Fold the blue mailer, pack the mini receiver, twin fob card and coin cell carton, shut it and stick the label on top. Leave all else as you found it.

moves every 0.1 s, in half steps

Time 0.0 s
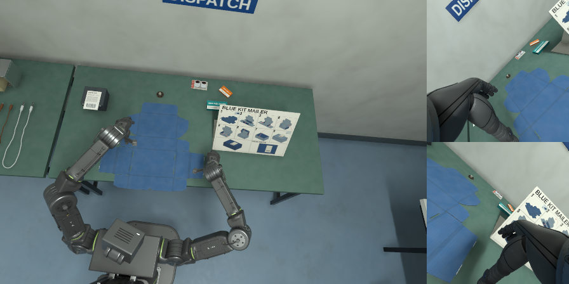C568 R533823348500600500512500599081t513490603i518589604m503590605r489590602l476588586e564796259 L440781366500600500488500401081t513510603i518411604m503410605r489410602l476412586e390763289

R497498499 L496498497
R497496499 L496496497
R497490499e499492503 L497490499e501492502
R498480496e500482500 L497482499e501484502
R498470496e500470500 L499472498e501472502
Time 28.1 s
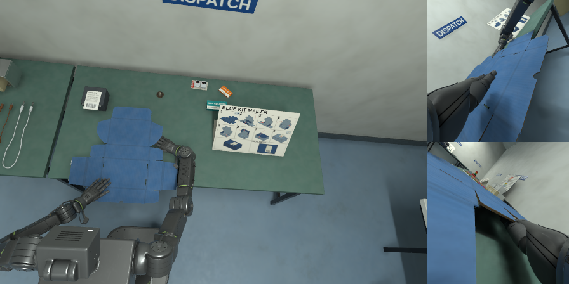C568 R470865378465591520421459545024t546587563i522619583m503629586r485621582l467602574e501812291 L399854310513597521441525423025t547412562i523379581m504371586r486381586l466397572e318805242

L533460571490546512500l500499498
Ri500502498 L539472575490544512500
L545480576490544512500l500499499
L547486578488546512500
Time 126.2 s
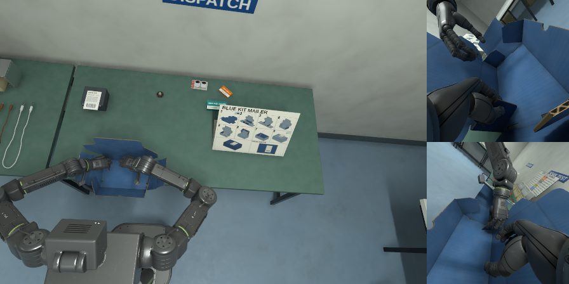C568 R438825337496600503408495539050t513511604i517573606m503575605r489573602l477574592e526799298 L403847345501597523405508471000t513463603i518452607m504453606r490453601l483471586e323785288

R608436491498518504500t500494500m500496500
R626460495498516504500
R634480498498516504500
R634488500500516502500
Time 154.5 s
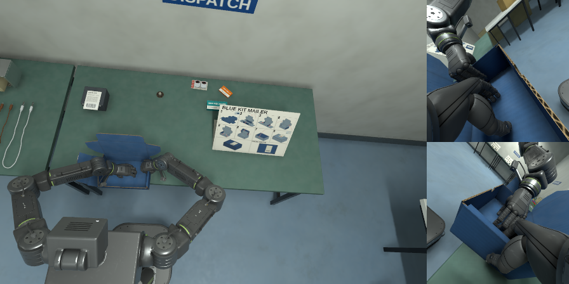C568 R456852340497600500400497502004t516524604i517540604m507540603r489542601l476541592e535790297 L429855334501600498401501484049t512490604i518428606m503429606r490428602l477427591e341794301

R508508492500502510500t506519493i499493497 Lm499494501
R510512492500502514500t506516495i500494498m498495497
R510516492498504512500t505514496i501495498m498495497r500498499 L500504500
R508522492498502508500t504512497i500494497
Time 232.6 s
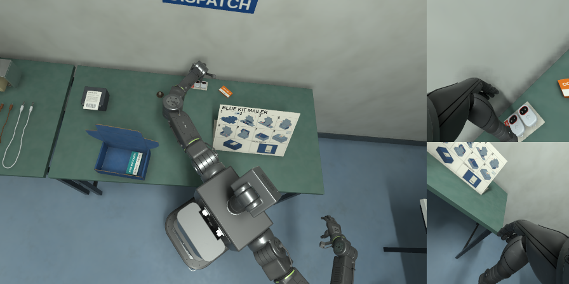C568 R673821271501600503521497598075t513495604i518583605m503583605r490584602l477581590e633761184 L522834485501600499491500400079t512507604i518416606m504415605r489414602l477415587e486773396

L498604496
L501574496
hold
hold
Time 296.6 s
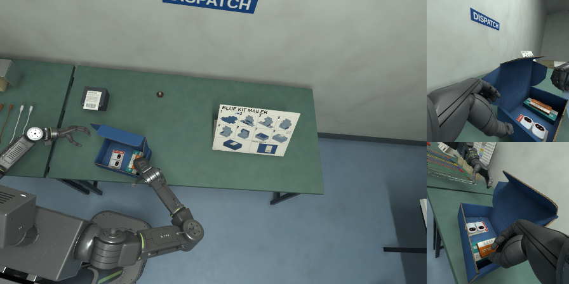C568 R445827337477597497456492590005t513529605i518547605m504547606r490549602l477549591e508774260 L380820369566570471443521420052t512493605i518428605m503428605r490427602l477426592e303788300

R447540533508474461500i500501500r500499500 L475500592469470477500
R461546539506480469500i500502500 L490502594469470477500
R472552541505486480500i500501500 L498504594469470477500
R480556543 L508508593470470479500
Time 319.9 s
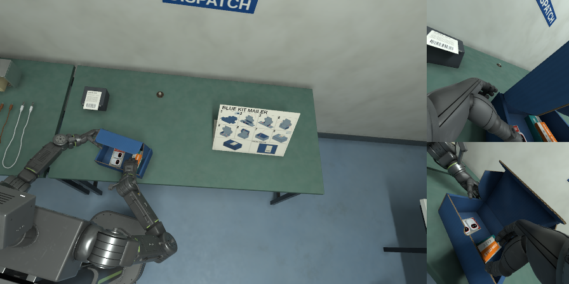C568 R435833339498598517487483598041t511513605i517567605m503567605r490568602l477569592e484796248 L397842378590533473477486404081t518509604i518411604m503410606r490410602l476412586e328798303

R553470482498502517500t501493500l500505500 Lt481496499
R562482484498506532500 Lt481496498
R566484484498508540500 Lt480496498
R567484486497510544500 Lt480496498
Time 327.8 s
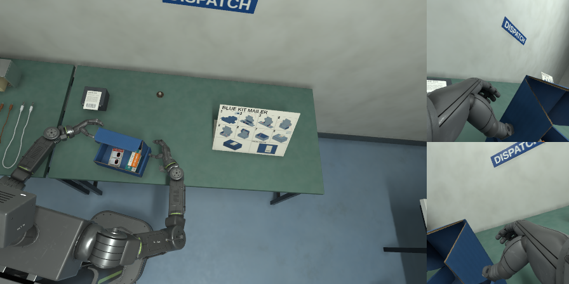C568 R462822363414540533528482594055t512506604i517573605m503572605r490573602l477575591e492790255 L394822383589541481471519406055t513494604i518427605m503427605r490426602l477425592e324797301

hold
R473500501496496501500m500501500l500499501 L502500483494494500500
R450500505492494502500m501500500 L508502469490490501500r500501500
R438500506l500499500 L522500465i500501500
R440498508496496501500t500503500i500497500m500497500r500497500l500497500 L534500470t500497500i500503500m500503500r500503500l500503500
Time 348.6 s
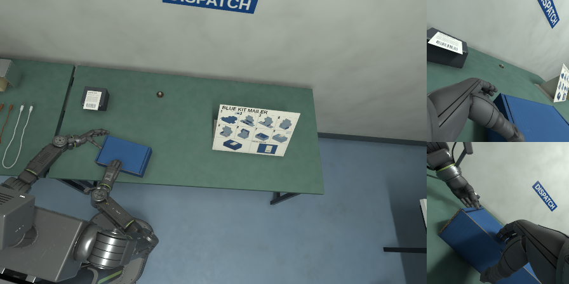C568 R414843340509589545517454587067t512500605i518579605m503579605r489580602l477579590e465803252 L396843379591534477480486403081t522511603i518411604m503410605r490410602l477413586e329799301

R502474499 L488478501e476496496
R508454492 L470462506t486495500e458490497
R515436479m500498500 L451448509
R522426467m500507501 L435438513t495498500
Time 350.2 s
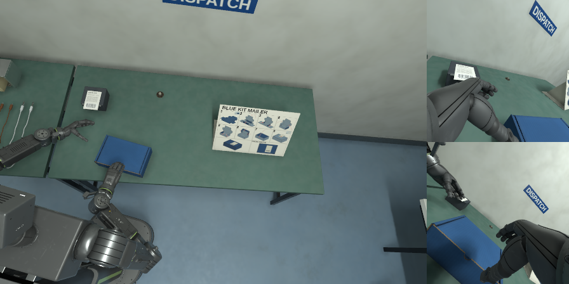C568 R422820330509589544517455588066t512500605i518578606m503578605r489579602l477579590e469802238 L381827384589543487487496401081t513511603i518411604m503410605r490410602l477413586e301780310

R537490513493476498500t500510500i500489500m500488500r500488500l500489501 L494488508519488518500
R555484521489464497500t500510500m500489500r500489500l500494501 L493482512528484526500
R561482521486458495500t500509500i500497500m500495500r500495500l499497500 L493478514532482529500
R564480522486456493500t500502500i500496500m500497500r500497500l500499500 L493476514533480531500
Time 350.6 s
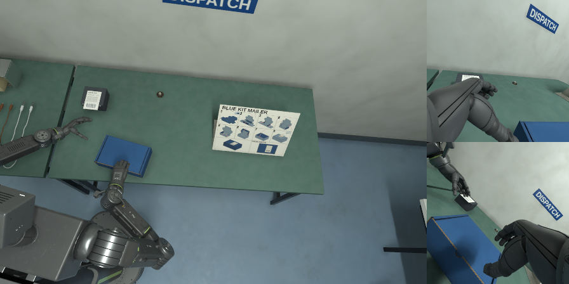C568 R429818333504591541502459591045t512510605i518568606m503567605r489567602l477570592e482797242 L379826386584554499494507400081t513511603i518411604m503410605r490410602l477413586e297774312

R564480522486456493500t500502500 L491478515535480530500
R564478524486456493500i500498500 L490478515535478530500
R562478525484456496500t501508499i500496499m500497499 L491480515535480530500
R562478525484456496500t500502500i500499500m501500500 L491480515533480531500
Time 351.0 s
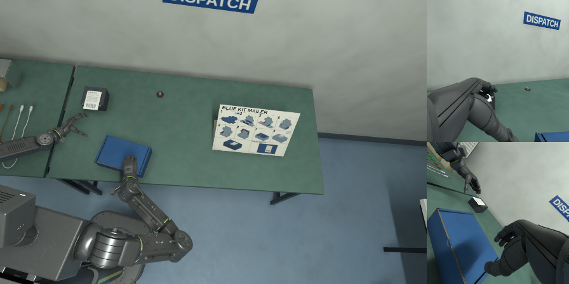C568 R438816337498594533477467592040t512513605i518565606m503565605r489566602l477568592e499785249 L378823390573566520503527404081t513511603i518411604m503410605r490410602l477413586e295768316

R564480524484456496500m500501500 L493482514533480531500
R564480524484456496500t500498500 L491482515533478531500
R564480524484456496500i500501500 L494482516535478530500
R564480524484456496500 L494484516535480530500
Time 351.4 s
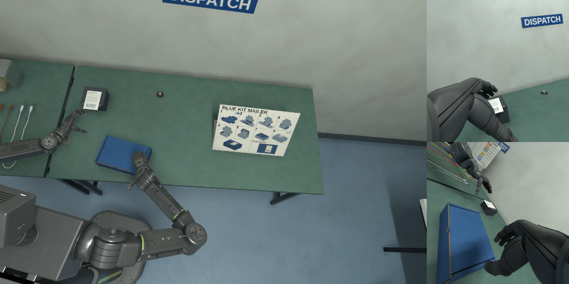C568 R449813341494597522451478584039t513514605i518565606m503566605r489566602l477568592e512769255 L376820394555571544508547412081t513511603i518410604m503410605r490410602l477413586e296767318

R564478524484456496500 L494486518535480530500
R565478526486456495500 L493488519535480530500
R565478526486458495500 L494488518535478530500
R563478527486458495500 L493490519535478530500
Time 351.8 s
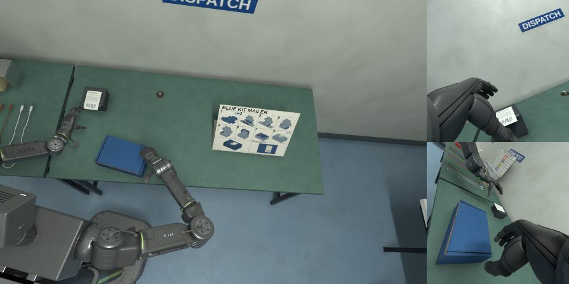C568 R460810345493599512432486572040t513513605i518566606m503566605r489566602l477568592e518757261 L374818398537569563508565424081t513511603i518410604m503410605r490410602l477413586e299771319

R559478526486458495500 L495490520535478530500
R543482520489466497500 L493492520535478530500
L494492522535478530500
L494492522535480530500
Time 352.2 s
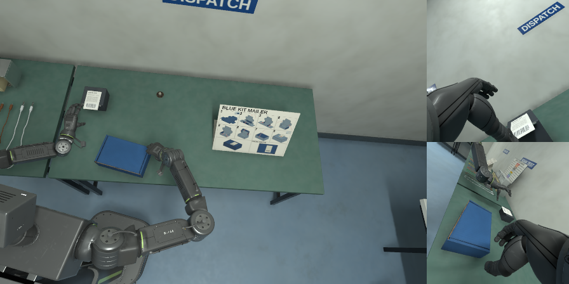C568 R467807348493600506421491560040t513513605i518566606m503566605r489566602l477568592e518754266 L373817402520561577504577437081t513511603i518411604m503410605r490410602l477413586e305775320

L495492520533480531500
L495492514525484522500
L498496507
hold
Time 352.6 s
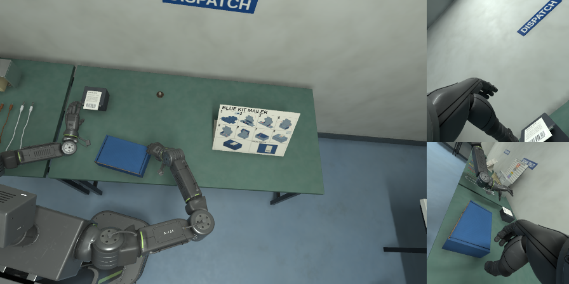C568 R467807348493600505420491559040t513513605i518566606m503566605r489566602l477568592e517754266 L371815405504550586498586450081t513511603i518411604m503410605r490410602l477413586e311779321

L500498500502498501500
hold
hold
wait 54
R499504498e501500504 L499504498e502508499
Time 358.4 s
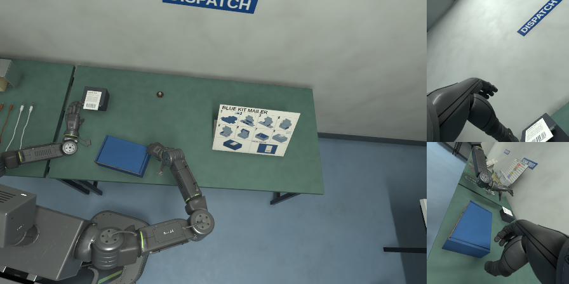C568 R467807348493600505420491559040t513513605i518566606m503566605r489566602l477568592e517754266 L371815405503550587498587450081t513511603i518411604m503410605r490410602l477413586e311779321

R499518498e501514504 L499518498e502520499
R499536498e501532504 L499538498e502538499
R499552498e499550502 L498554499e504552501
R499564498e499560502 L498564499e506560498
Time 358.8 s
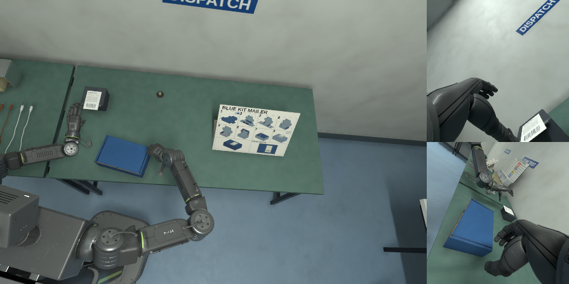C568 R467812348493600505420491559040t513513605i518566606m503566605r489566602l477568592e518758267 L371820405503550587498587450081t513511603i518411604m503410605r490410602l477413586e312784321

R499564498e499562502 L499562498e504560499
R499556498e499560502 L499556498e502558501
R499542498e501552502 L499542498e497550503
hold
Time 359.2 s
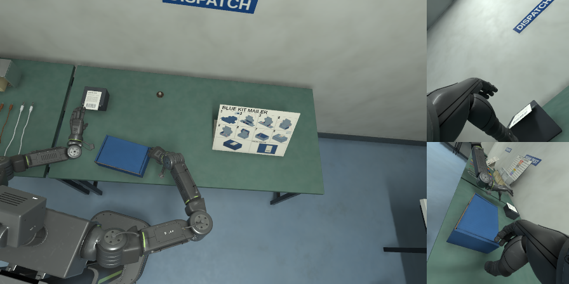C568 R467822348493600505420491559040t513513605i518566606m503566605r489566602l477568592e518767266 L371830405503550587498587450081t513511603i518411604m503410605r490410602l477413586e312793321

hold
hold
R497500497
hold
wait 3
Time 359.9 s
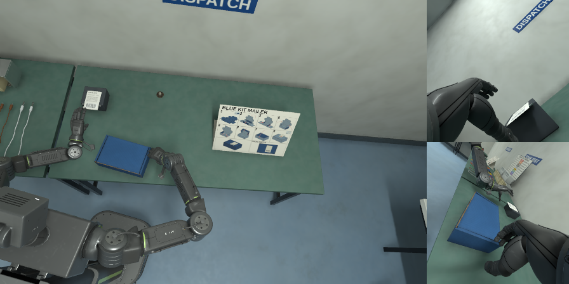C568 R467823348493600505420491559040t513513605i518566606m503566605r489566602l477568592e518769266 L371831405503550587498587450081t513511603i518411604m503410605r490410602l477413586e311795321

hold
Li499500500m500508500r500503500
Li497500500m500529494r500520499l500510504
Li496500500m501547476r501549484l503535503
Li496501500m502543464r502551462l505552483
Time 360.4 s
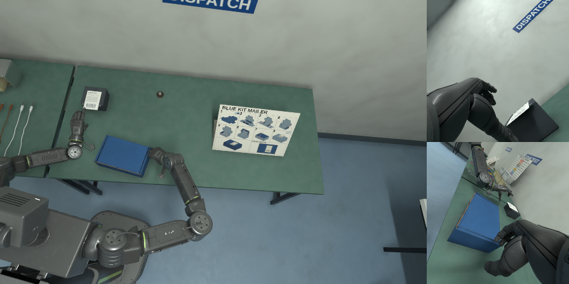C568 R467823348493600505420491559040t513513605i518566606m503566605r489566602l477568592e518769266 L371831405503550587498587450069t513511603i515410604m503449592r490446596l479436593e311795321

Lm502524467r502533457l504543462
Lr501510472l502519463
Lm500502493
Lm500500495r500500495l501499493
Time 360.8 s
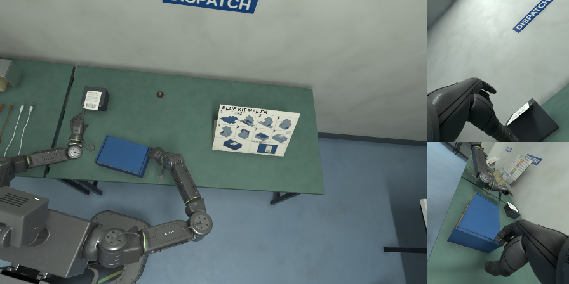C568 R467823348493600505420491559040t513513605i518566606m503566605r489566602l477568592e518769266 L371831405503550587498587450061t513511603i513411604m505464566r491467559l482468553e311795321

Ll500499496
Lr500500498l500500498
Lr500500499l500500499
hold
Lr500499499
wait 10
L499508511t500491501i500509501
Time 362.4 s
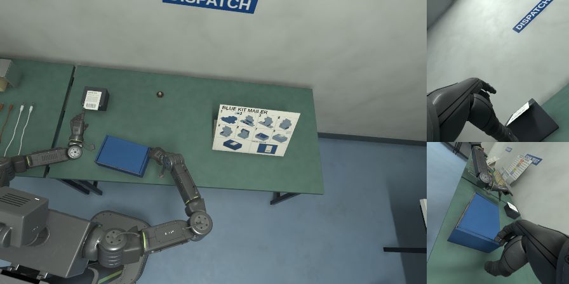C568 R467823348493600505420491559040t513513605i518566606m503566605r489566602l477568592e518769266 L371831405503550587498587450061t513511603i513411604m505463562r492466555l482467550e311795321

L500520525t500485501i500515501
L501530535t500485501i500515501
L504532538t500487500i500513500
L502532539501500502500t500487500i500513500
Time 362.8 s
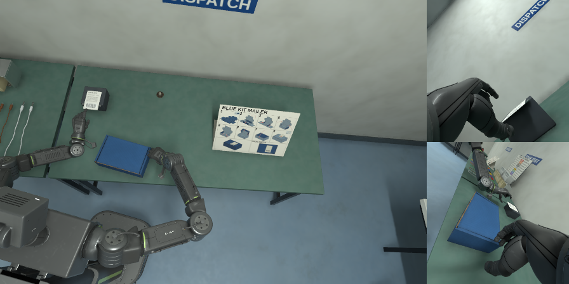C568 R467823348493600505420491559040t513513605i518566606m503566605r489566602l477568592e518769266 L372835409503550587498587450039t513496604i513426605m505463562r492466555l482467550e316796323

L503530536t500487500i500512500
L500522525t500499500i500502500
Lt500496500i500504500m500500499r500500499l500500499
L499504502t500501500i500502500m500501500r500501500l501500500
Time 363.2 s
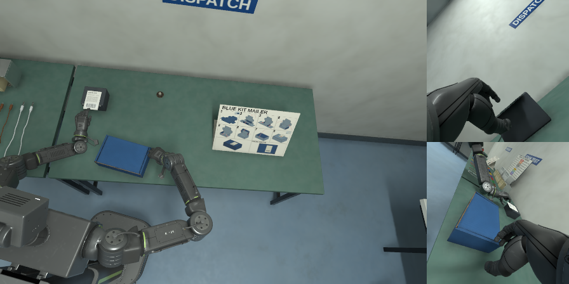C568 R467823348493600505420491559040t513513605i518566606m503566605r489566602l477568592e518769266 L372840415503549587498587451024t513487605i513437605m505463562r492466555l482467550e321798324

Lt500496500i500504500m500500501r500500501
Lt500496500m500500501r500500501
Lt500499500i500501500
Lt500495499i500505499m500500499r500500499l500500499
Lt500498500i500501500m500500499l499500500
L500498506t500497500i500502500
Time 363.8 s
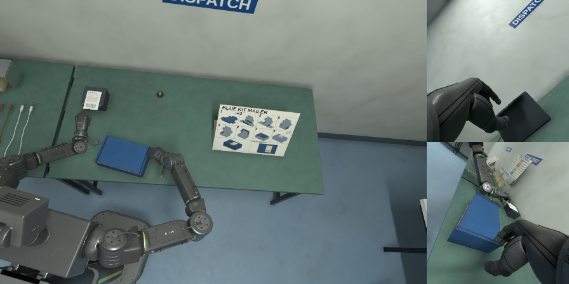C568 R467823348493600505420491559040t513513605i518566606m503566605r489566602l477568592e518769266 L372840415503550587498587450015t513481604i513443605m505464562r492466555l482467550e322798324

L500498523t500493499i500506499m500500498r500500498l500500498
L500498537t500499500i500499500m500500501r500500501l501500500
L502500547t500501500r500500501
L501498541l500500501
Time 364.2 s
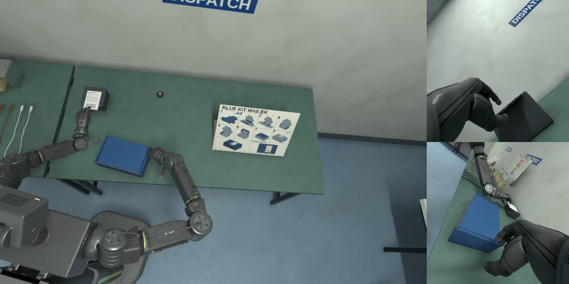C568 R467823348493600505420491559040t513513605i518566606m503566605r489566602l477568592e518769266 L372840419503549587498587451011t513477604i513444605m505464561r492466555l482467549e325798326

L500498525
hold
hold
Lt500495500i500504500
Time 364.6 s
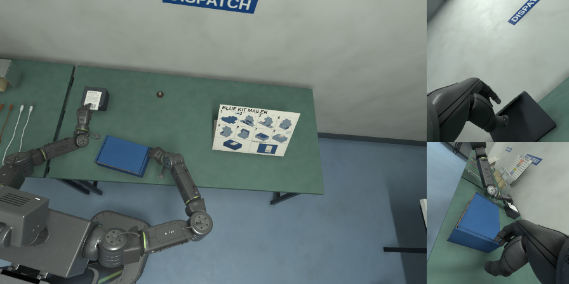C568 R467823348493600505420491559040t513513605i518566606m503566605r489566602l477568592e518769266 L372840424503550587498587450015t513480604i513441605m505464563r492466556l482467550e328797328

hold
hold
Lt500496500i500504500
Li500504500
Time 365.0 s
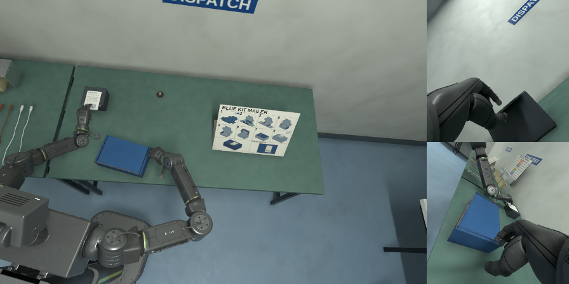C568 R467823348493600505420491559040t513513605i518566606m503566605r489566602l477568592e518769266 L372840424503550587498587450008t513475604i513445605m505464563r492466556l482467550e328797328

Lt500497500i500504500
Lt500496500i500504500
Li500504500
Lt499496500i500504500
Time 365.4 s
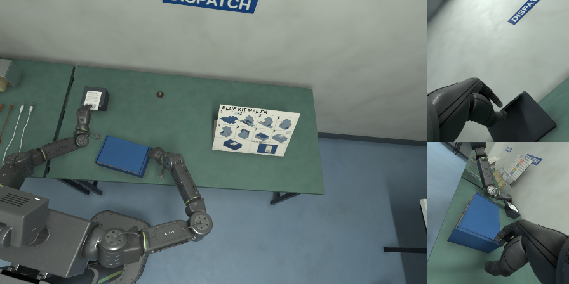C568 R467823348493600505420491559040t513513605i518566606m503566605r489566602l477568592e518769266 L372840424503550587498587450001t513471604i513450605m505464563r492466556l482467550e328797328

Lt499496500i500505500
Lt500496500i501505500
Lt500496500i500505500
Lt500499499i500502499
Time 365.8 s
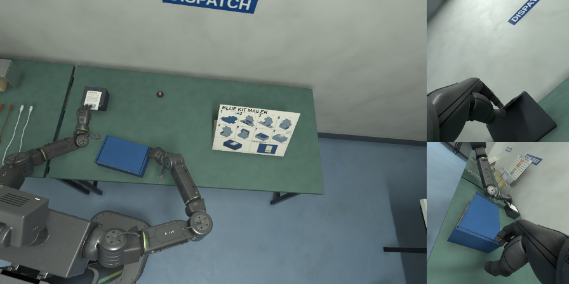C568 R467823348493600505420491559040t513513605i518566606m503566605r489566602l477568592e518769266 L372840424503550587498587450000t512468605i514454606m505464563r492466556l482467550e328797328

Lt501494498i501507497m500500498r500500499l500500499
Lt501493497i501508496m500500497r500500497l501500498
hold
Lm500500497l501499498
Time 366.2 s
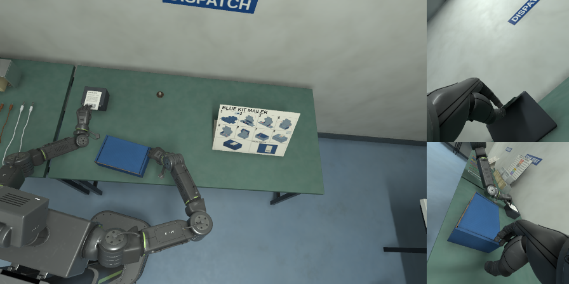C568 R467823348493600505420491559040t513513605i518566606m503566605r489566602l477568592e518769266 L372840424503550587498587451000t513466604i514455605m505463560r492466554l482467549e328797328

Li501508498m500500497r500500498l501500498
Lr500500498l500500498
L499490496m500500497r500500498l500500498
L498482494
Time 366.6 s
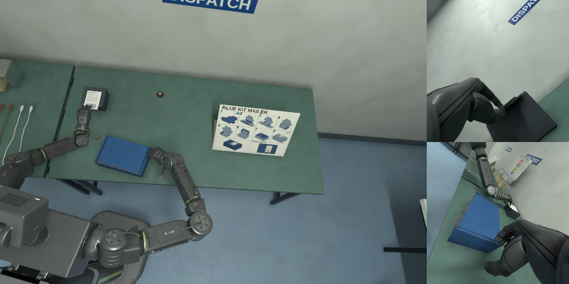C568 R467823348493600505420491559040t513513605i518566606m503566605r489566602l477568592e518769266 L372839424503549587498587451000t513466604i514455606m505463557r492467551l482467546e328797328

L500474492m500500498r500499498l500499498
L499470490
L498458486e470484504
L498446486
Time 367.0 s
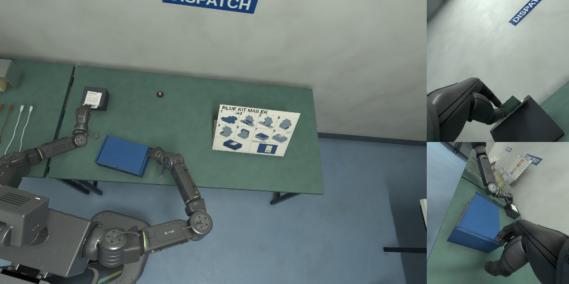C568 R467823348493600505420491559040t513513605i518566606m503566605r489566602l477568592e518769266 L372836423503550587498587450000t513465603i514457605m505463555r492466549l482466544e324796327

L497440488m500499499r500499499l500499500
L499436488
L498418486
R499498498 L499398482
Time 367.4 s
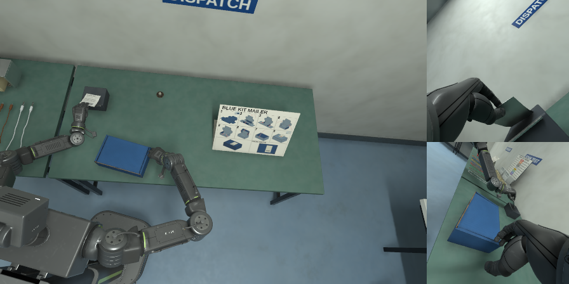C568 R467823348493600505420491559040t513513605i518566606m503566605r489566602l477568592e518769266 L372825421503550587498587450000t513465603i514457605m505462554r492465548l482465544e317792328

L498384478e447458504
R498498501500498500500 L502384470502502499500
R485500514499492498500 L524418450504504499500
R473502532497484495500 L549458427506506498500
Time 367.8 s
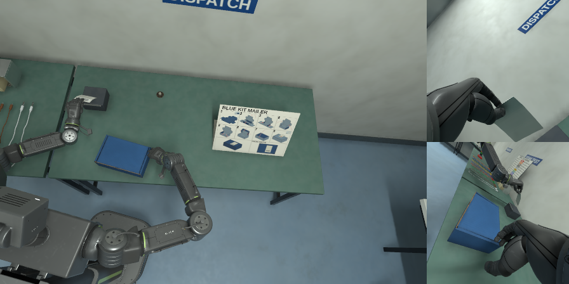C568 R467823349493600505419492558040t513513605i518566606m503566605r489566602l477568592e517770267 L373808416503550587498587451000t513465603i514456605m505462554r492465548l482465544e309786328

R462504545496478493500 L568490407508508498500
R460504550495476491500 L579504398510510497500e524548473
R456504551495474491500 L582510395510510497500e534568456
R459504548495476491500 L583510393510510499500e542584439
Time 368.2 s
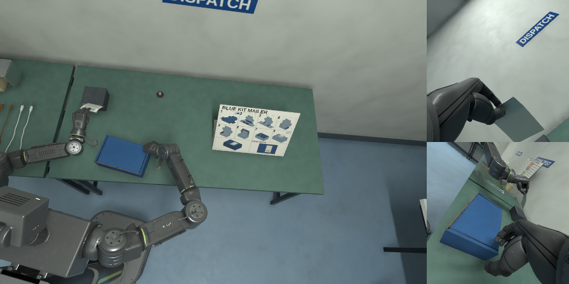C568 R461824357497600501412497547040t513513605i518566606m503566605r489566602l477568592e512772279 L385807401508546588496589454000t513465603i514457605m505462554r492465548l482465544e311792324

R469502533498482492500 L581510394510510499500e547588429
R482500517 L579510394512510499500e553584426
L579510394512508497500e556572429
L581510393512508497500e558564429
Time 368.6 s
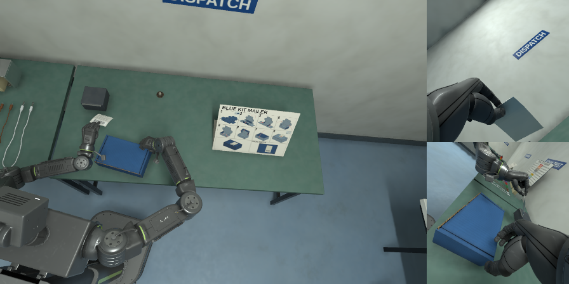C568 R457825361500600500409500540040t513513605i518566606m503566605r489566602l477568592e508773286 L397808387513542590494591459000t513465603i514456605m505462554r492465548l482465544e319806312

L582510395510510497500e561556432
L582510395510510499500e560548437
L582510395510510499500e561544432
L582508395510510497500e562538436
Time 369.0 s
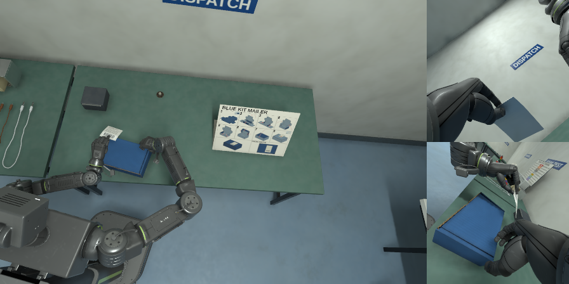C568 R457825361500600500409500540040t513513605i518566606m503566605r489566602l477568592e508773286 L412810368518536592493593465000t513465603i514456605m505462554r492465548l482465544e328814301

L582508395510510497500e561530440
L577508399510510497500e560526437
L555506427e542518449
L528502459
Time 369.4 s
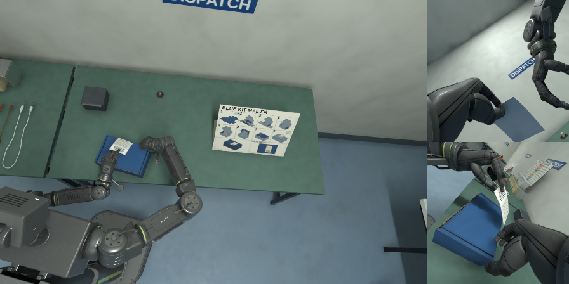C568 R457825361500600500409500540040t513513605i518566606m503566605r489566602l477568592e507773286 L425811352523531592492595470000t513465603i514456605m505462554r492465548l482465544e338819291

hold
hold
hold
hold
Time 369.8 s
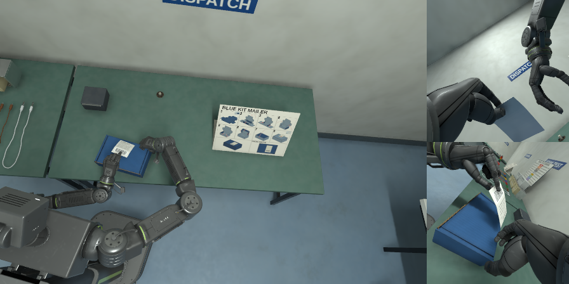C568 R457825361500600500409500540040t513513605i518566606m503566605r489566602l477568592e507773286 L426811350523531592492595470000t513465603i514456605m505462554r492465548l482465544e339820290

L498522499502500493500
L499548502503500487500
L499566504504500482500
L499570504504500482500
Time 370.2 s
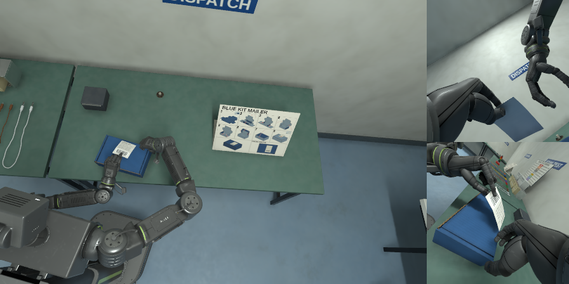C568 R457825361500600500409500540040t513513605i518566606m503566605r489566602l477568592e508773286 L426817351525528593497596472000t513465603i514456605m505462554r492465548l482465544e340820290

L499558502503500487500e522504488
R494498500 L498542501e518504483
R474498503 L498528499
R448498508 L497522497498500501500
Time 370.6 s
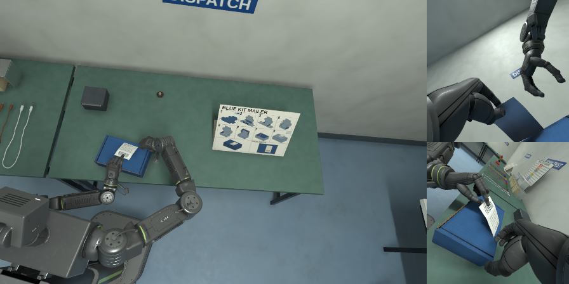C568 R457825361500600500409500540040t513513605i518566606m503566605r489566602l477568592e507773286 L427824351526525593503596473000t513465603i514456605m505462554r492465548l482465544e343820288

R429498513 L497520495490500503500t501496499i501507497
R421498515 L496518493481502507500
R419498515 L495516491475502509500
R419500513 L494516487472502510500e482502486
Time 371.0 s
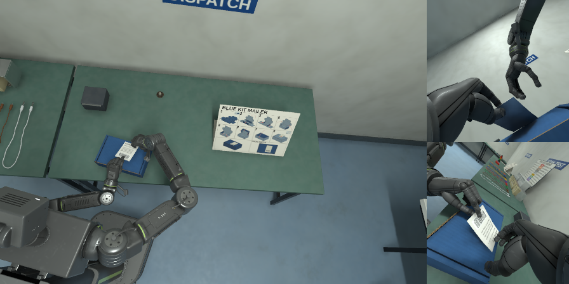C568 R445825364500600500409500540040t513513605i518566606m503566605r489566602l477568592e502775292 L426829351526533591500594465000t513466604i514457605m505462554r492465548l482465544e342820285

R419504513 L494516487472502512500e483500490
R423512512 L497518488472504512500
R438532508 L497518490473504514500
R457548503 L498516492472502512500
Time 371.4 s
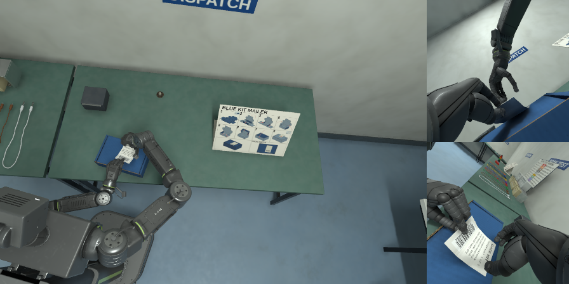C568 R434826366500600500409500540040t513513605i518566606m503566605r489566602l477568592e496777298 L426832349525547585494588453000t513466604i514457605m505462554r492465548l482465544e340821283

R477552498e479520506 L498510492480502510500
R489546497e486516502 L498504494
R498538499
R499534498
